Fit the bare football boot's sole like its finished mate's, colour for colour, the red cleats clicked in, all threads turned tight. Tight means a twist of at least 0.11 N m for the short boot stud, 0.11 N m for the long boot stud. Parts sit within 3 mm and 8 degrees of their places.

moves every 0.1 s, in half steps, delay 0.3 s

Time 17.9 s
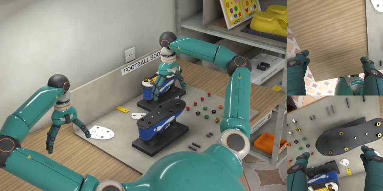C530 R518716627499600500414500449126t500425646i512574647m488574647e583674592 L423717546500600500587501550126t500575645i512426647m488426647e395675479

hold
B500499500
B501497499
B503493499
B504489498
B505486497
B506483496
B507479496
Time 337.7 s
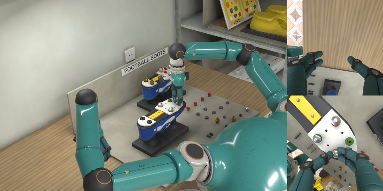C530 R527727625501600500505500600010t500487645i512513646m488514646e600681638 L448726534500600500418500558062t500540645i512461646m488461647e461698468

R498498499500608500500t500507497m500494498
R499500502500608500500i500492497e504478488
R500500500500606500500
R500498500502608501500
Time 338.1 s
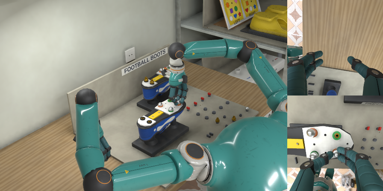C530 R527727625500600500569500572009t500487645i512513647m488514647e601678636 L448726534500600500418500558062t500540645i512461646m488461647e461698468

R500500500502608501500t500506498i500494498
R500500500500606500500t500507497i500493497e503478487
R500498500500606500500
R501498498500608500500
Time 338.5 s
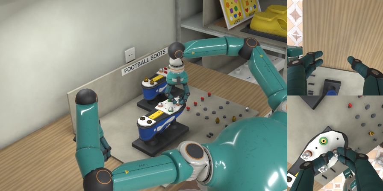C530 R527728626500600500599500490009t500487645i512512647m488513646e601672633 L448726534500600500418500558062t500540645i512461646m488461647e461698468

R501500498502608501500
R501500498502608501500e503488492
R501498498500608500500
R501498498500608500500e502502501
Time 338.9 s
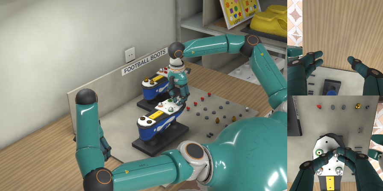C530 R527728626500600500562500421009t500486645i512512646m488513646e602668631 L448726534500600500418500558062t500540645i512461646m488461647e461698468

R501500498500608500500
R501500498500608500500e503502502
R501498498502606501500
R502498497502608501500i500496498m500496498
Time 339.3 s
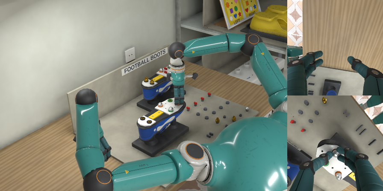C530 R527728626500600500495500400009t500486645i512511646m488513646e602667630 L448726534500600500418500558062t500540645i512461646m488461647e461698468

R501498496500600500500t500507498i500496499m500497499
R500500497500562500500t500506498i500497499
R500500500500522500500t500507497i500497499m500495498
Rt500508497i500496499m500494498
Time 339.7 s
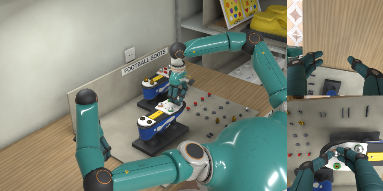C530 R528728626500600500420500440009t500486645i512511646m488513646e603664628 L448726534500600500418500558062t500540645i512461646m488461647e461698468

Rt500505498i500498499m500496499
Rt500504499m500497499
Rt500501500i500499500m500499500
R498500499500492500500t500499500i500501500m500501500
R497500500499454502500t500498500i500502500m500502500
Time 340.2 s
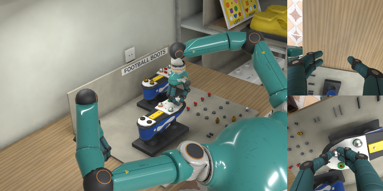C530 R528728626500600500414500448009t500486645i512511646m488514647e603664628 L448726534500600500418500558062t500540645i512461646m488461647e461698468

R497500500498414503500t500497500i500504500m500504500
R498500503496396502500t500498500i500504500m500504500
R496500502496392502500t500498499m500502500
R496500502496392499500
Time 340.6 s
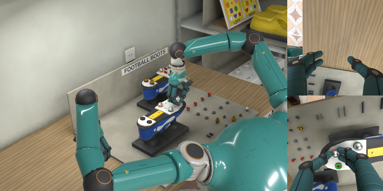C530 R528727626499600499436499423015t500483646i512513647m488516647e603666630 L448726534500600500418500558062t500540645i512461646m488461647e461698468

R497500500496392499500t500499500i500503500e488522509
R497500498497392500500
R498500496500392500500m500501500
R498500499500392500500
